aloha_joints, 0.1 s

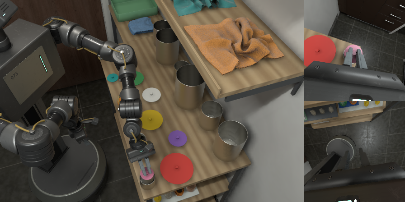R joints 99 6 -109 126 -67 -10 -24, 381 -42 114, 8 10 -99, 78 -62 0, 29. L joints 88 3 -107 65 -38 -11 -66, 709 -57 125, 49 -40 -77, -62 -79 1, 13. Torso joints 764. Camera 960 -470 1207, -29 55 -78, 89 46 -1
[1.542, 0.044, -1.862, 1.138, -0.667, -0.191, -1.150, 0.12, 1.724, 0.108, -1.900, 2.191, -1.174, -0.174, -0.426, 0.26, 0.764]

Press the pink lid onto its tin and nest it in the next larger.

[1.483, 0.031, -1.888, 1.091, -0.611, -0.199, -1.190, 0.00, 1.670, 0.047, -1.878, 2.141, -1.126, -0.310, -0.542, 0.26, 0.764]
